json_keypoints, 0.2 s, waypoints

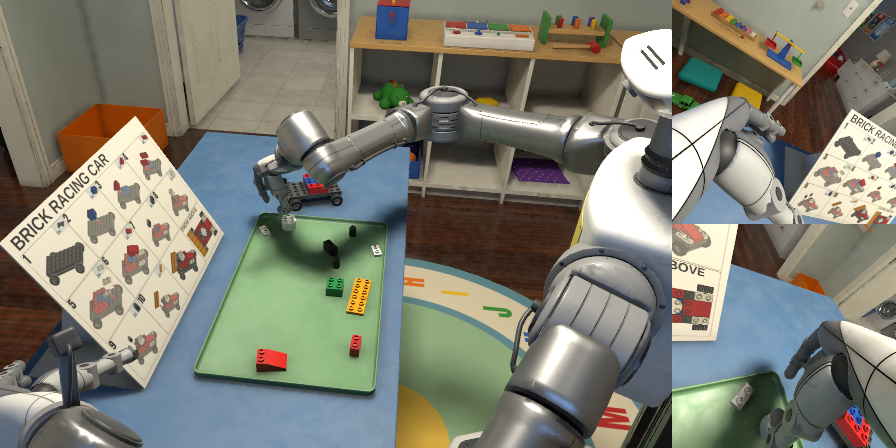R 726 -12 820, -3 -5 -100, 94 -35 -1, 24, tips 15 22 122, 17 77 123, 7 47 80, -11 43 72. L 537 579 995, 47 -79 -40, -77 -59 26, 104, tips 9 10 133, 25 -112 135, 6 -113 135, -11 -113 131. Camera 88 778 1459, 43 -71 -56, -85 -53 2
{"right": {"points": [728.7, -5.6, 939.4, 705.2, -4.1, 819.7, 746.3, -19.4, 819.5], "thumb": [15.0, 22.0, 122.1], "index": [17.0, 77.0, 123.2], "middle": [6.7, 47.0, 80.3], "ring": [-10.7, 43.3, 71.9]}, "left": {"points": [481.0, 673.5, 1043.0, 489.6, 542.6, 1011.1, 584.6, 615.0, 979.2], "thumb": [8.8, 9.9, 133.1], "index": [24.9, -112.5, 134.8], "middle": [6.5, -112.6, 135.3], "ring": [-11.4, -113.2, 131.3]}}

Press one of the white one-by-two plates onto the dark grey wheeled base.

{"right": {"points": [729.6, 5.8, 936.2, 709.2, 13.0, 816.3, 747.4, -6.4, 816.3], "thumb": [15.2, 22.4, 122.0], "index": [16.6, 76.4, 123.1], "middle": [6.7, 47.0, 79.8], "ring": [-10.7, 43.3, 72.1]}, "left": {"points": [480.9, 673.4, 1042.8, 489.4, 542.5, 1010.9, 584.6, 614.9, 979.1]}}
